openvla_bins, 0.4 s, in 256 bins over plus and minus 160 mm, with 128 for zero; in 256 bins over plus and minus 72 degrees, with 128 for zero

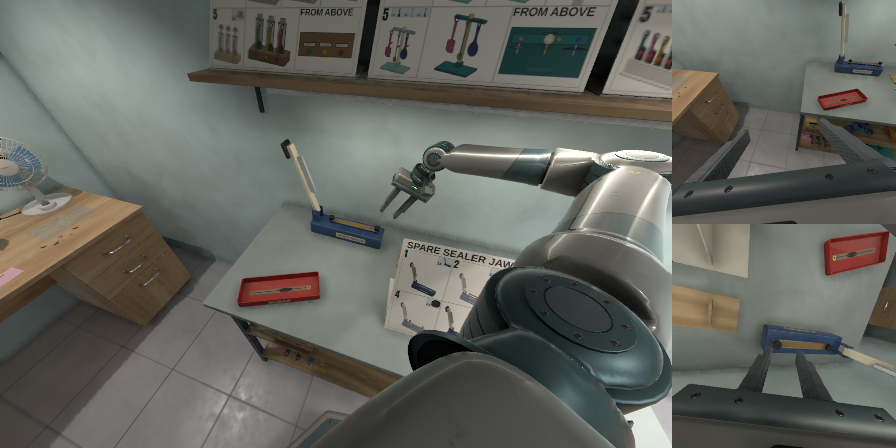R 196 -46 817, -35 55 76, -89 -45 -8, 44. L -595 230 325, 8 -6 99, 100 -4 -9, 128. Base. Head -36 43. Camera 734, 0 -73 -68

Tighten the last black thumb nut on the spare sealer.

128 128 126 129 126 127 87 128 128 128 128 128 128 255 128 128 128 128 128
